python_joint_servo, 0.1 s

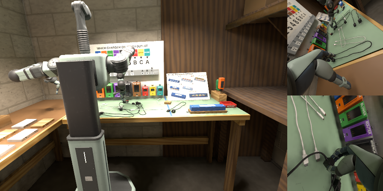R joints 114 9 23 131 27 53 -20, 405 -153 58, 10 -24 -97, 91 41 -1, 21, tips 12 22 104, 20 55 105, 5 55 105, -9 36 47. L joints 140 103 52 112 79 -24 -137, 333 382 173, 0 -1 -100, -43 90 -1, 81, tips 13 10 103, 18 -89 104, 3 -90 105, -11 -90 102. Torso joints 828. Base. Camera -905 -416 447, 97 6 -25, 4 -100 -5
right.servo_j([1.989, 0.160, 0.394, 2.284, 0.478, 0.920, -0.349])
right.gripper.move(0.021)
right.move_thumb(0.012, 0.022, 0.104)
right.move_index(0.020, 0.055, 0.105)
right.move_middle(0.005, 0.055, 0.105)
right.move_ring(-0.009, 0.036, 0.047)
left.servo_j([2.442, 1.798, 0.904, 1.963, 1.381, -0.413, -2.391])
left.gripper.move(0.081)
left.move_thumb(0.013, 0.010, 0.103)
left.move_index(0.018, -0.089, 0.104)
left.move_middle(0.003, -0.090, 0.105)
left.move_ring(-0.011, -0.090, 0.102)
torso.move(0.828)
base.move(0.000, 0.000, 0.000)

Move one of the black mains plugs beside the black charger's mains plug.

right.servo_j([1.952, 0.009, 0.502, 2.265, 0.864, 0.840, 0.199])
right.gripper.move(0.006)
right.move_thumb(0.015, 0.036, 0.101)
right.move_index(0.020, 0.048, 0.103)
right.move_middle(0.005, 0.050, 0.103)
right.move_ring(-0.009, 0.037, 0.047)
left.servo_j([2.442, 1.799, 0.905, 1.965, 1.382, -0.413, -2.389])
